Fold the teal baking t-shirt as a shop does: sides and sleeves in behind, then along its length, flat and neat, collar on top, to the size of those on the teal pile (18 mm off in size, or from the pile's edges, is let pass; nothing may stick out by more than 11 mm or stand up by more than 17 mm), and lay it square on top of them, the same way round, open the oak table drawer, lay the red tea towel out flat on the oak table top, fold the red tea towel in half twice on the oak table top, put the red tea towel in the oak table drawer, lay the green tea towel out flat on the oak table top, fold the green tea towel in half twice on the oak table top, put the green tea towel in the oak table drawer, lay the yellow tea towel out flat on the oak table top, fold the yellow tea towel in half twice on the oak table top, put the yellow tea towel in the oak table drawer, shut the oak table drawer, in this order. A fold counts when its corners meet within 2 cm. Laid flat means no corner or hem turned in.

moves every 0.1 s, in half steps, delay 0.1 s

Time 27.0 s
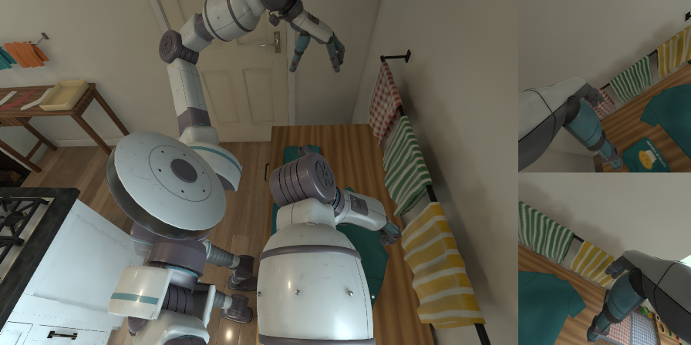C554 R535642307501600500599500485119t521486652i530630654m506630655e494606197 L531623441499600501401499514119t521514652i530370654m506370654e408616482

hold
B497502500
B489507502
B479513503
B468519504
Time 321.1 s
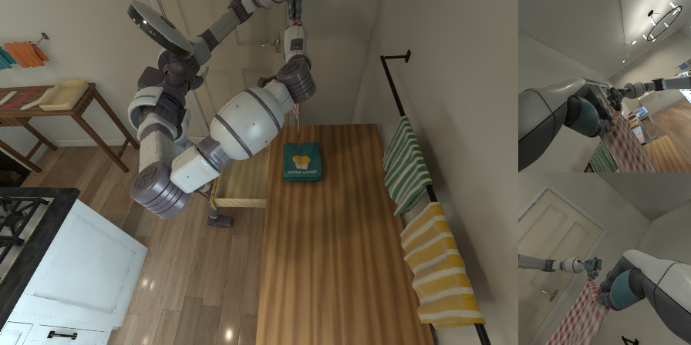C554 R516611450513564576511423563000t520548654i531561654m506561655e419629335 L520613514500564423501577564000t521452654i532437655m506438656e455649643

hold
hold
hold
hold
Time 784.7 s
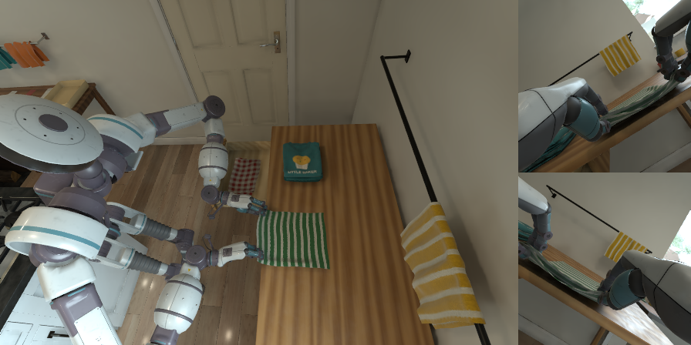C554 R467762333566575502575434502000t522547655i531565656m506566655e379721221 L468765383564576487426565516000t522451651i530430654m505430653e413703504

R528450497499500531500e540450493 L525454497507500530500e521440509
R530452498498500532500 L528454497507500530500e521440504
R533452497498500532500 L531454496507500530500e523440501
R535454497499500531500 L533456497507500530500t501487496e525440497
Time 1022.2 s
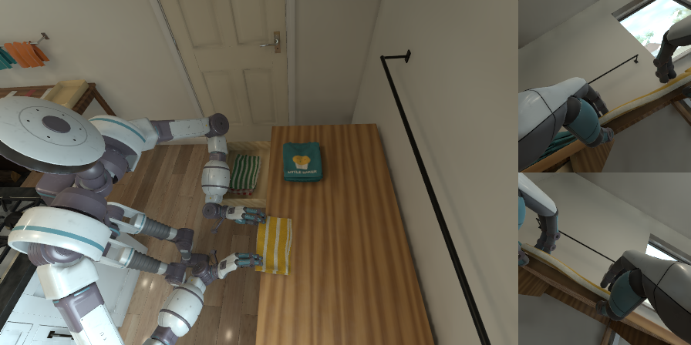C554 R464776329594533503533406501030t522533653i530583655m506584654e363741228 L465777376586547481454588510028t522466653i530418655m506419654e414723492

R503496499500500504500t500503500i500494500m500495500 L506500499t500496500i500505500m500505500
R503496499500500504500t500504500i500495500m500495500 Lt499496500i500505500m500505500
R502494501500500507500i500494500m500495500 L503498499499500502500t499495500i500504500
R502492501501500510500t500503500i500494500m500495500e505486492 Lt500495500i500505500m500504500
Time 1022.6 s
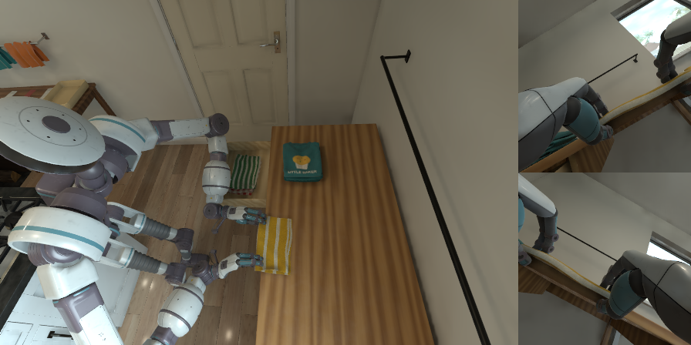C554 R464776328593536503536407501021t522536653i530577655m506578654e363740227 L466777376586547481454588510017t522462653i530424655m506425654e414723491

R500490500500500512500t500504500m500495500 L500496500t500495500
R498490499499500509500i500495500m500495500 L497494501t500495500i500505500m500504500
R496492500500500507500t499504500i500494500m500495500 L497494501501500498500t500495500i500506500m500506500
R497492501498500506500t499504500i500493500m500495500 L497494501t500494500i500506500
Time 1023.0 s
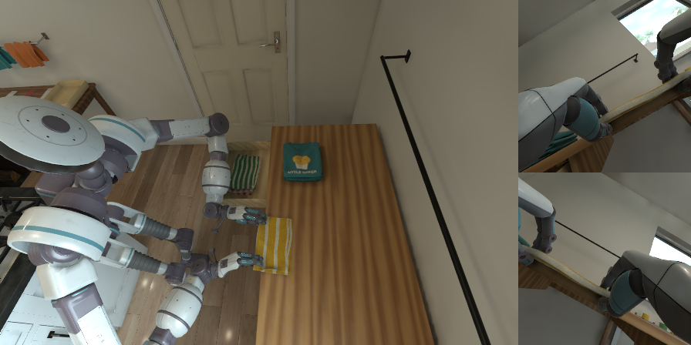C554 R464775328590543503543410501011t522540653i530571655m506572655e363737226 L466776376586547481454588510008t522457654i530429655m506428655e414723492

R498490499499500509500t500504500i500493499m500494500 L496492500500500500500t500493499i500508499m500507499
R497488501500500507500t500505500i500493499m500494500 L496490500501500503500t500497499i500509499m500508499
R497492501500500504500t500506500m500494500 L497494501501500503500t500495499i500506499m500503499
Rt500505499m500498499 Lt500486496i500508497m501504497
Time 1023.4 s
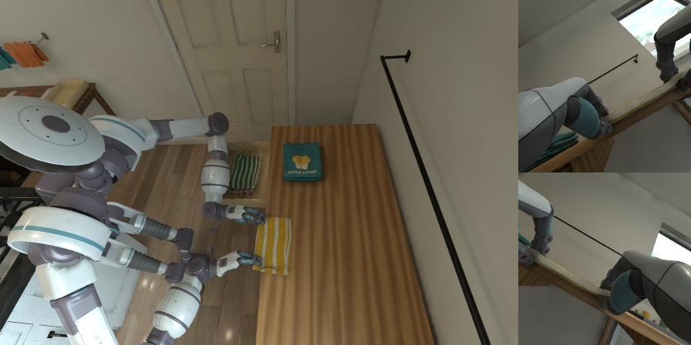C554 R464772329588548503548412502003t521542654i530566656m505565655e363736224 L466774376586548481453588510004t522458655i530434656m505434656e414722493

Rt501514496i499489496m501495497 Lt501477493i499512495m501506496
Rt502522493i499484494m501492496 Lt502473491i499515494m501509496
Rt502524492i499483493
hold
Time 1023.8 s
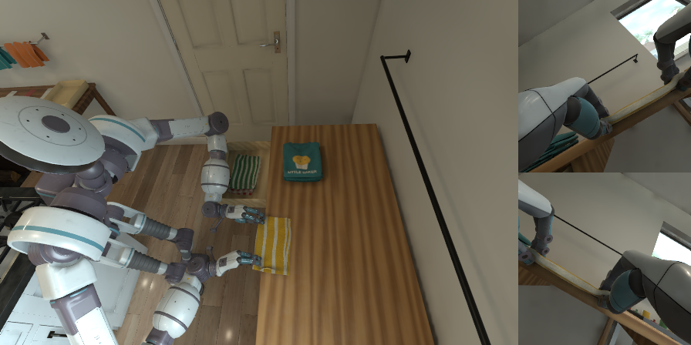C554 R464772329588548503548412502001t522543654i530564655m506563655e363736224 L466774376586548481453588510002t522456655i530435656m505433656e413722493

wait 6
R500500500501500503500 L500498500499500502500
R503492499500500507500 L502494501500500507500
R503484499500500512500 L503486502504500512500e506480509
R503474499500500519500 L503476499504500519500e510468514
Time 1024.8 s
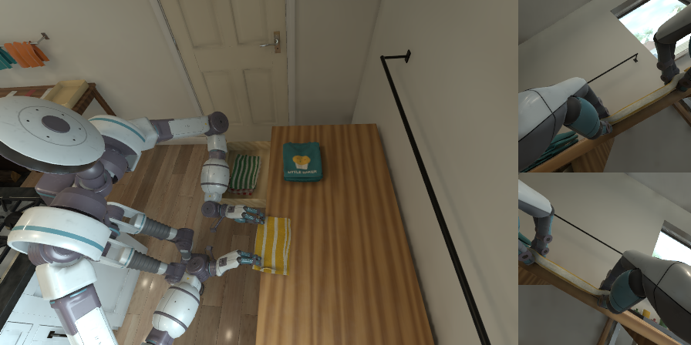C554 R464772329587550503550413501000t522543654i530564655m506563655e363735223 L466774376585550481451587510002t522456655i530435656m505433656e413721493

R503466499498500525500 L503470499505500525500e508462517
R506462499499500528500 L504466500506500528500e507460519
R504464500499498528500 L504466500506500528500e508460517
R504464500499498528500 L504466500506500528500e509458515
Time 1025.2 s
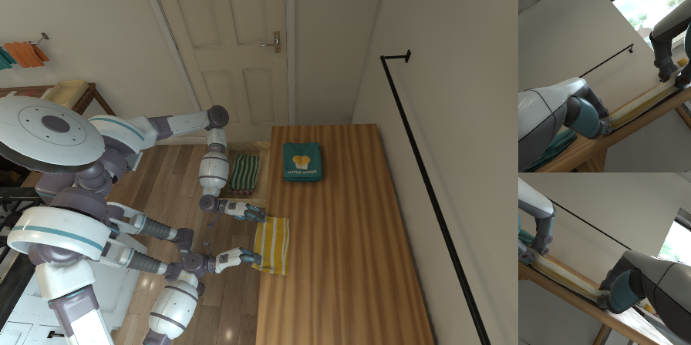C554 R464766328577564502564423502000t522543654i530564655m506562655e365730220 L466769376575564484438577513001t522456655i530435656m506434655e415714496

R506462499499500528500 L506464499506500528500e513456513
R506464499499500528500 L506466499506500528500e514456511
R506466499499500528500 L504466500506500528500e515456510
R506464499499500528500 L507464500504500527500e515454507
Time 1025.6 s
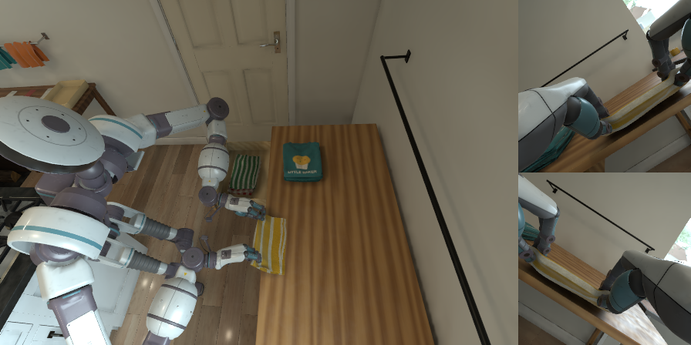C554 R465758328560580502580439503000t522543654i530564655m506562654e372721218 L467761376559580488422560517001t522456655i530435656m506434655e419703499

R504466500499500528500 L506466499506500528500e517456504
R507464500499500528500 L506464499506500528500e519450503
R507466500498500529500 L507466500506500528500
R508464498498500529500 L507462500506500528500
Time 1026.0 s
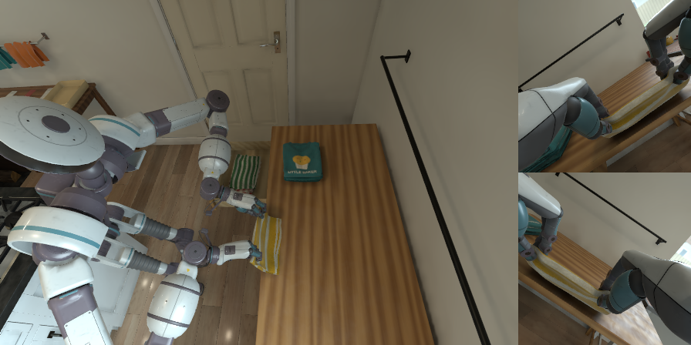C554 R465752329545589501589455503000t522543654i530564655m506562654e378716217 L467755376544589491412545518001t522456655i530435656m506434655e422696500

R508462498500500529500 L506462499506500528500
R508460498499500528500e541458503 L507460500506502528500e518446497
R508460498499500528500e543456507 L507458500506502528500e518444495
R508456498499500528500 L507456500506500528500e517448492
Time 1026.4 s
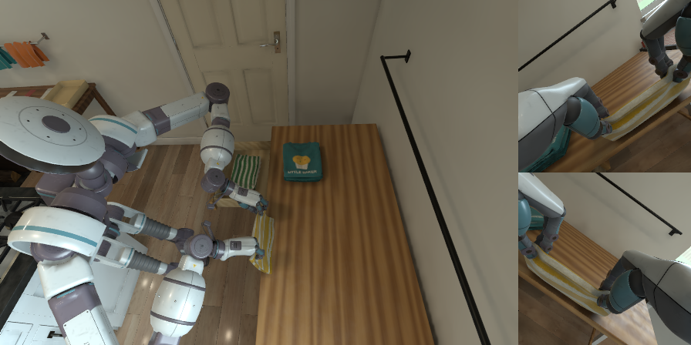C554 R466744329523597501597477503000t522543654i530563655m506562654e389706218 L468747376523597495405523521001t522456655i530435656m506434655e426682499

R508456498499500528500 L508456498506498528500e518452490
R508460498498500525500 L508458498505500525500e515456491
R507464500499500523500 L507464500505500522500
R507472500498500518500 L506472502504500517500
